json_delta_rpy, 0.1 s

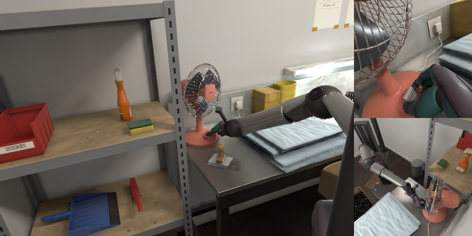R 614 612 851, 10 80 -59, 99 -10 3, 14, tips 16 26 125, 15 65 125, 7 45 62, -10 43 56, -22 42 50. Camera -401 252 1382, 82 44 -38, 44 -89 -8

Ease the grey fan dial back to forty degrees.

{"arm": {"position": {"x": 1.2, "y": 0.2, "z": 0.0}, "rotation": {"roll": -0.4, "pitch": -0.1, "yaw": 4.0}, "grip": 0.00}}
